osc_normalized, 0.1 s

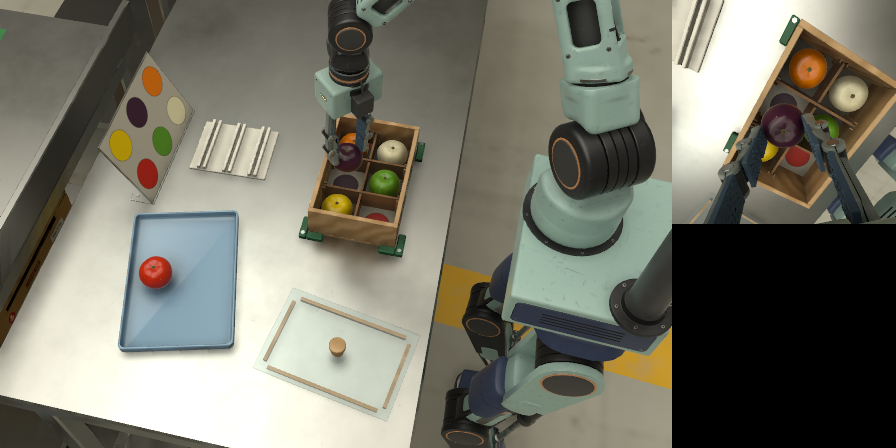R 413 -107 123, 0 1 -100, -67 -74 -1, 47. Base. Camera 200 723 1174, 15 -53 -84, -96 -27 0

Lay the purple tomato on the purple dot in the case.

[-0.001, 0.000, -0.038, 0.000, 0.000, 0.000, 0.34, 0.000, 0.000, 0.000]
